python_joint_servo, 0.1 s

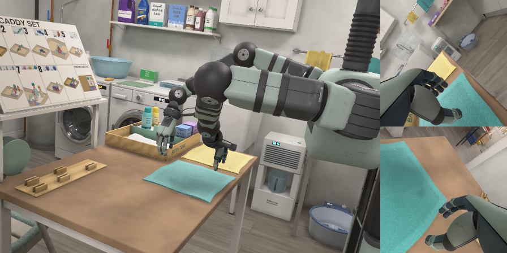R joints 110 6 -1 65 -34 -38 -65, 580 -159 85, -2 -17 -99, 15 97 -17, 46, tips 12 10 105, 20 68 105, 5 69 105, -8 34 55. L joints 96 10 60 99 14 -10 -96, 379 -128 82, -4 -16 -99, 16 97 -17, 46, tips 12 -10 105, 18 -68 105, 3 -69 105, -11 -69 102. Torso joints 750. Base. Camera 242 942 480, 23 -94 -25, -96 -26 12
right.servo_j([1.922, 0.108, -0.018, 1.139, -0.591, -0.662, -1.133])
right.gripper.move(0.046)
right.move_thumb(0.012, 0.010, 0.105)
right.move_index(0.020, 0.068, 0.105)
right.move_middle(0.005, 0.069, 0.105)
right.move_ring(-0.008, 0.034, 0.055)
left.servo_j([1.676, 0.168, 1.050, 1.719, 0.252, -0.170, -1.684])
left.gripper.move(0.046)
left.move_thumb(0.012, -0.010, 0.105)
left.move_index(0.018, -0.068, 0.105)
left.move_middle(0.003, -0.069, 0.105)
left.move_ring(-0.011, -0.069, 0.102)
torso.move(0.750)
base.move(0.000, 0.000, 0.000)

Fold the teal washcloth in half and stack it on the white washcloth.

right.servo_j([1.904, 0.124, -0.009, 1.140, -0.601, -0.640, -1.140])
right.gripper.move(0.049)
right.move_thumb(0.012, 0.009, 0.105)
right.move_index(0.020, 0.070, 0.105)
right.move_middle(0.006, 0.070, 0.105)
right.move_ring(-0.008, 0.034, 0.056)
left.servo_j([1.678, 0.149, 1.038, 1.707, 0.265, -0.171, -1.685])
left.gripper.move(0.047)
left.move_thumb(0.012, -0.009, 0.105)
left.move_index(0.018, -0.070, 0.105)
left.move_ring(-0.011, -0.070, 0.102)
